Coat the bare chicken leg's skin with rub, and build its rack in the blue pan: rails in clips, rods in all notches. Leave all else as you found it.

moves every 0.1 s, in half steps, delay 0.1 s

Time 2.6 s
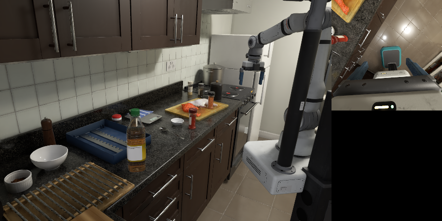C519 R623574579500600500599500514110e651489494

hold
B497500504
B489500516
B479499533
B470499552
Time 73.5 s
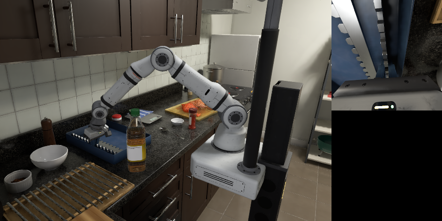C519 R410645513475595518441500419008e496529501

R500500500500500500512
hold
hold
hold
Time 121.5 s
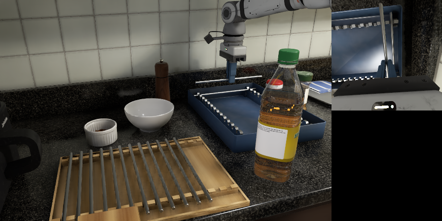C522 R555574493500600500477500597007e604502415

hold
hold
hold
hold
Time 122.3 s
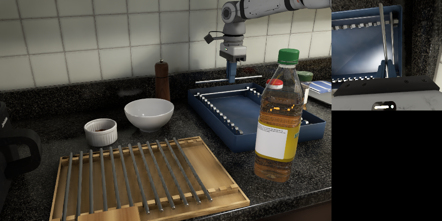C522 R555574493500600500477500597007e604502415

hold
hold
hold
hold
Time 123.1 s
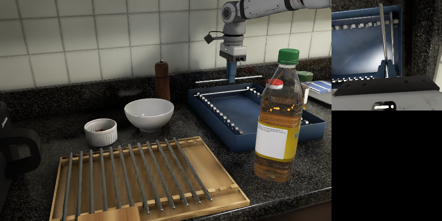C522 R555574493500600500477500597007e604502415

hold
hold
hold
hold
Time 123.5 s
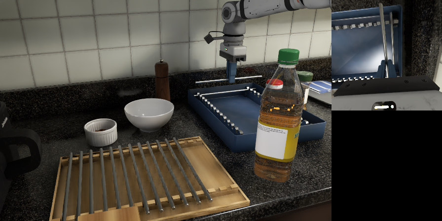C522 R555574493500600500477500597007e604502415

hold
hold
hold
hold
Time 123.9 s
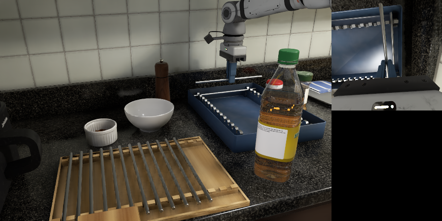C522 R555574493500600500477500597007e604502415

hold
hold
hold
hold
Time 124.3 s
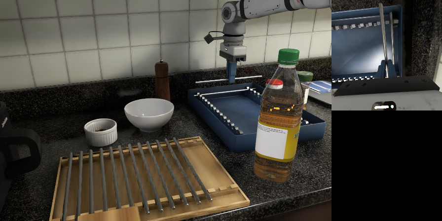C522 R555574493500600500477500597007e604502415

hold
hold
hold
hold
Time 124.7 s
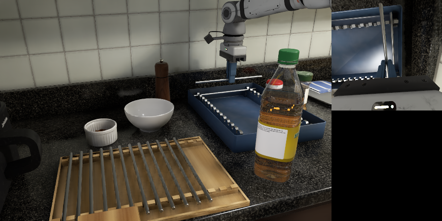C522 R555574493500600500477500597007e604502415

hold
hold
hold
hold
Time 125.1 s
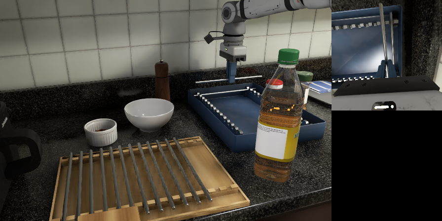C522 R555574493500600500477500597007e604502415

hold
hold
hold
hold
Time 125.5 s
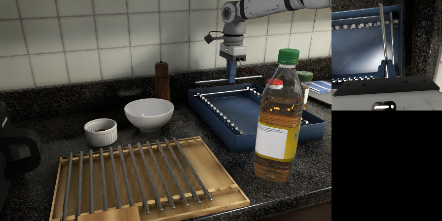C522 R555574493500600500477500597007e604502415

hold
hold
hold
hold
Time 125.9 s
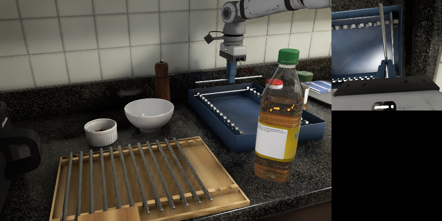C522 R555574493500600500477500597007e604502415

hold
R496524500
R493550500500498500500
R493560500
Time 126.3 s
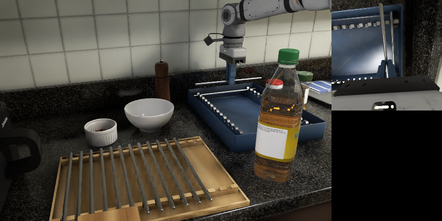C522 R555579493500600500476500597007e603505415

R498548499
R501534498
R500524500
R500514500
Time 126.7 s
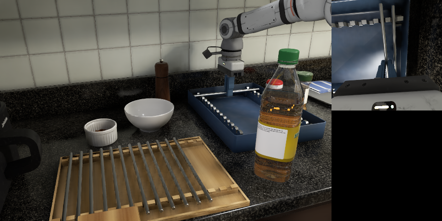C522 R554587493500600500476500597007e603507416

hold
hold
hold
hold
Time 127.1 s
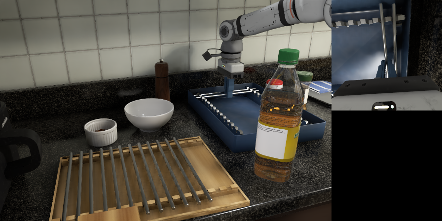C522 R554588493500600500476500597007e602508416

hold
hold
R500502500500500500510
R500502500500500500507
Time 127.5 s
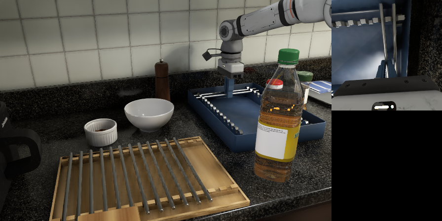C522 R554588493500600500476500597007e602508416

hold
hold
R501492498
R499460497500502500500
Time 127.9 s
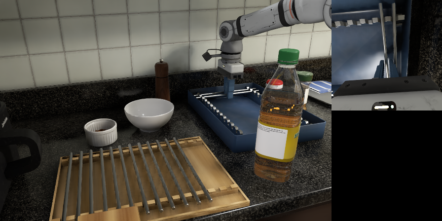C522 R554588493500600500476500597014e602509416

R494428487498506499500
R471436444495524497500
R445468400490544494500
R431494377489554491500
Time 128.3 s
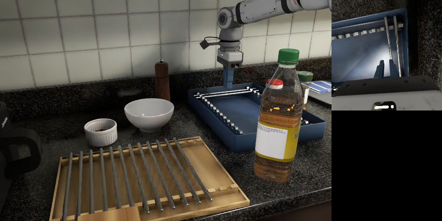C522 R550577485502600497488503599014e602501413

R433502373489556491500
R439504375489556491500
R440500373492556490500
R442498370495556490500
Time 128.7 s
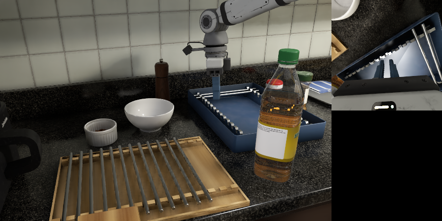C522 R536577458506599489529509595014e594491401

R448496368496554491500
R450496368496554491500
R452496369495556490500
R453498367495556490500
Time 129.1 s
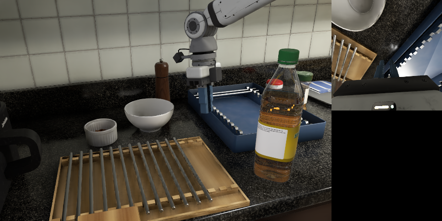C522 R525577430507598484565507575014e588483388

R454498365496554491500
R456498367496554491500
R455498371495552490500
R464498391494544491500
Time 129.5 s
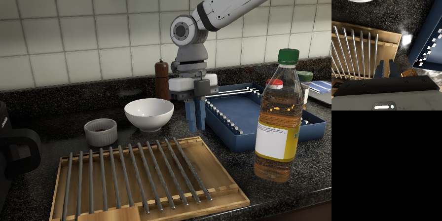C522 R514577398507597478592502539014e583477372

R474498418494534494500
R488498455498520496500
R495500485
hold
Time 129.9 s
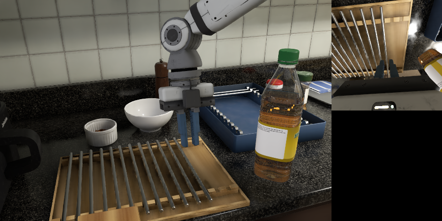C522 R511576387507597475597499524014e581476368

hold
hold
hold
hold
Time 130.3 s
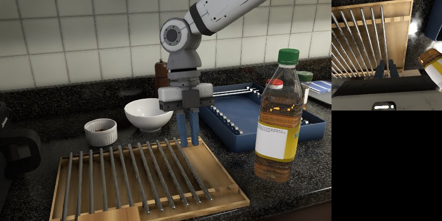C522 R510576387507597475597500524014e581476367

hold
hold
hold
hold
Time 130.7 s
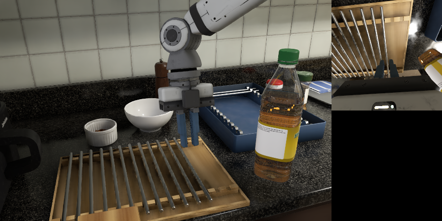C522 R510576387507597475597500524014e581476368

hold
hold
hold
hold
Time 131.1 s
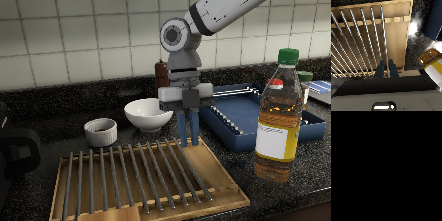C522 R510576387507597475597500524014e581476368

hold
hold
hold
hold
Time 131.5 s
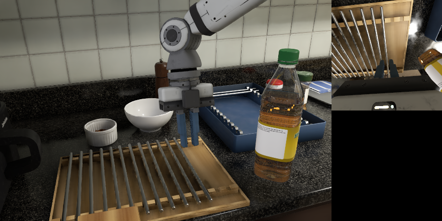C522 R510576387507597475597500524014e581476368

hold
hold
hold
hold
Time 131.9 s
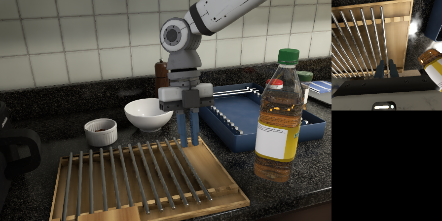C522 R510576387507597475597500524014e581476368

hold
hold
hold
hold
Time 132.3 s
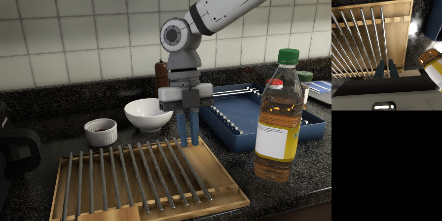C522 R510576387507597475597500524014e581476368

hold
R502526501
R501552503
R499558502
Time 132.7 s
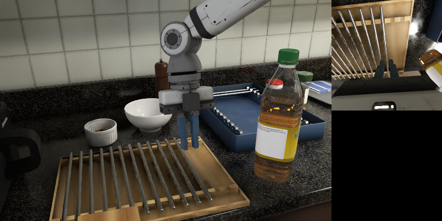C522 R511580387507597475597499524014e581477368

R499548502
R500536500
R500526500
R500514500
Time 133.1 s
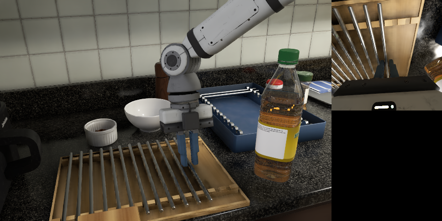C522 R510590387507597475597499524014e577482370

hold
hold
R500500500500500500486
hold
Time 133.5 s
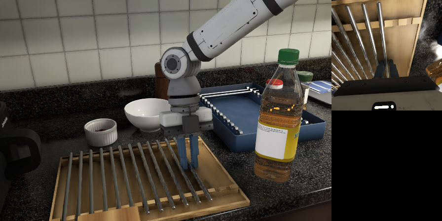C522 R510591387507597475597500524014e577483370

hold
hold
hold
hold
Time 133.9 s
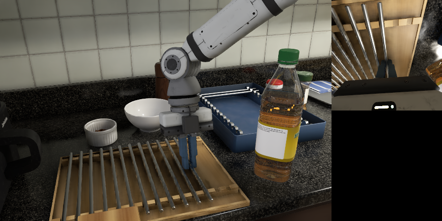C522 R510591387507597475597500524007e577483370

hold
hold
hold
hold
